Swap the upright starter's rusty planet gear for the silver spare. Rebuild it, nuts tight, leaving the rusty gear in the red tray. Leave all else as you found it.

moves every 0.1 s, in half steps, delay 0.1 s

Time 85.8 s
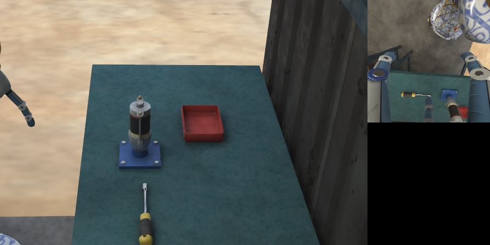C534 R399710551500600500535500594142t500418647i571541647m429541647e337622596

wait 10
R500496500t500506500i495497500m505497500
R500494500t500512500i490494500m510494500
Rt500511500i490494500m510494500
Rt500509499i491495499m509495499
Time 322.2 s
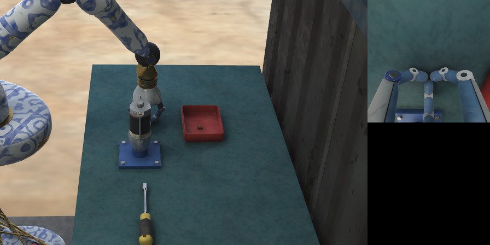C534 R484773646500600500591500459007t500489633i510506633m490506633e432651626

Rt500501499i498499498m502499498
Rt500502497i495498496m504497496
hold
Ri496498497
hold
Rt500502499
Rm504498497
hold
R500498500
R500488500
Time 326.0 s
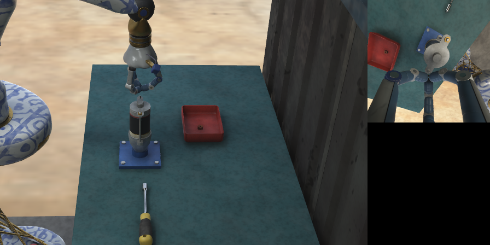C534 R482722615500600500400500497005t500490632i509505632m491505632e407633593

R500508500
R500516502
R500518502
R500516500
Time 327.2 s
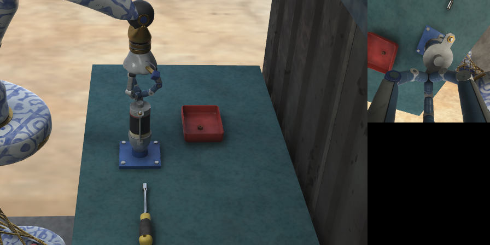C534 R481727615500600500400500498005t500490632i509505632m491505632e409634592

hold
hold
R500502500498548498500t500507496i492495494m508495494
R502504500496596499500i491494494m509495494
R502504500496614499500t500507495
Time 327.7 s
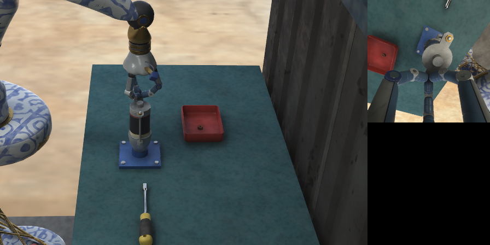C534 R481728615500600500401500511005t500490632i509505632m491505632e409634594

R502504500495616497500
R500504500495616495500
R500504500495616495500
R500504500495618493500
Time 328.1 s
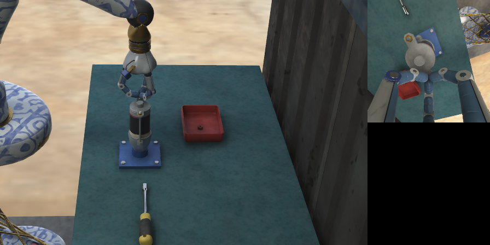C534 R481728615501600496435503576005t500490632i509505632m491505632e408632600

R500504500495616493500
R500504500496616491500
R500504500498616490500
R500504500500616490500
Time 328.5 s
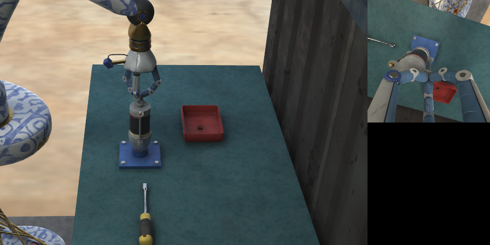C534 R481728615501600491527508596005t500489632i509504632m491505632e408631606

R500504500500618490500
R500504500500616490500
R500504500500616490500
R500504500502618487500
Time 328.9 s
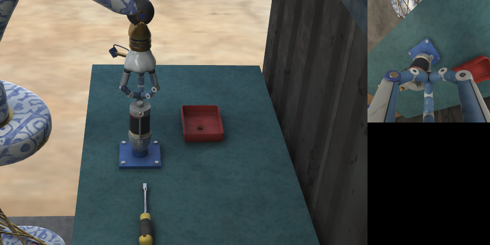C534 R481728615501600490586504550005t500489632i509504632m491505632e408631609

R500504500502618487500
R500504500502616489500
R500504500500614490500
R500504500500616490500
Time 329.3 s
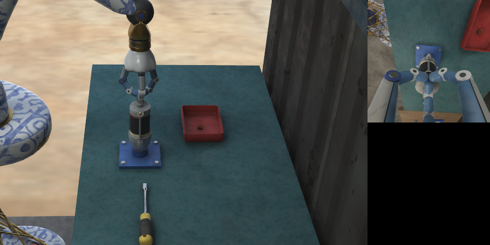C534 R481728615501600491594496466005t500490632i509505632m491505632e407631613

R500504500502616487500
R500504500502618487500m509494492
R500504502500616490500
R502504502500616490500
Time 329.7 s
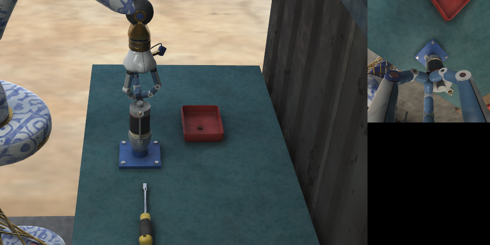C534 R481728615501600490524490403005t500490632i509505632m491505632e407631616

R502504500502616487500
R500504500502616487500
R500504500500616490500
R502504502500616490500
